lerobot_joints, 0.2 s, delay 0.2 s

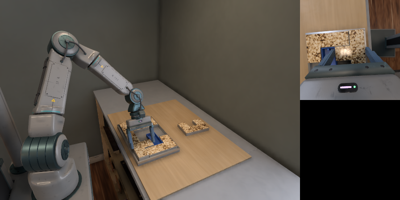R joints -76 41 -57 123 12 42 99, 421 106 57, 2 -45 -89, -100 -8 1, 98. Torso joints 466. Base. Camera 210 -537 628, 32 83 -45, 93 -36 0
{"j1.pos": -75.5, "j2.pos": 40.6, "j3.pos": -56.8, "j4.pos": 123.5, "j5.pos": 12.3, "j6.pos": 42.4, "j7.pos": 98.7, "grip.pos": 89, "t1.pos": 466.3, "forward.pos": 0.0, "left.pos": 0.0, "turn_left.pos": 0.0}

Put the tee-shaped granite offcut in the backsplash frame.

{"j1.pos": -75.5, "j2.pos": 40.7, "j3.pos": -56.7, "j4.pos": 123.5, "j5.pos": 12.3, "j6.pos": 42.2, "j7.pos": 98.8, "grip.pos": 80, "t1.pos": 466.5, "forward.pos": -0.2, "left.pos": 0.0, "turn_left.pos": 0.0}
